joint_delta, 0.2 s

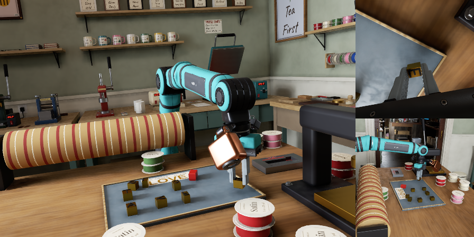R joints -21 20 78 0 82 52, 807 282 47, 0 0 -100, 52 86 0, 25. Base. Camera 1525 173 346, -98 -6 -17, -4 100 -8

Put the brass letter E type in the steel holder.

R500500485500516500475 B500500500
